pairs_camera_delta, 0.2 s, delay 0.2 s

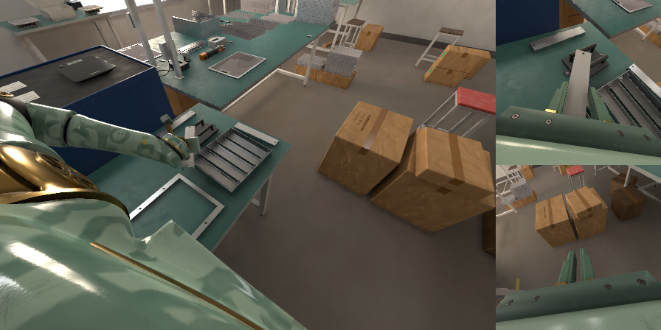R 530 137 331, 57 -10 82, 71 55 -43, 9. L -223 -83 664, -12 -22 97, 99 -13 9, 37. Base. Head 35 52. Camera 574, 0 -62 -79

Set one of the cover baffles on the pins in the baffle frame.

R: position x=+0 y=+0 z=+0 grip=+1 | L: position x=+82 y=-17 z=+15 rotation rx=-0.6 ry=-10.4 rz=-13.5 grip=-10 | base forward=+0 left=+0 turn_left=+0.0
